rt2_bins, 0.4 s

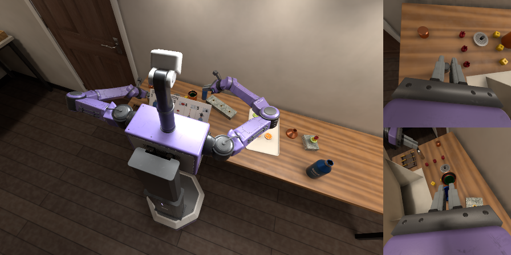R 572 -31 238, 19 74 -64, 97 -25 -1, 12. L 493 388 106, 67 -16 -72, -24 -97 0, 17. Base. Camera -336 -223 1204, 51 15 -85, 33 -94 3

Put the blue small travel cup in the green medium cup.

0 132 145 128 128 128 128 214 128 128 128 128 128 128 229 128 128 128
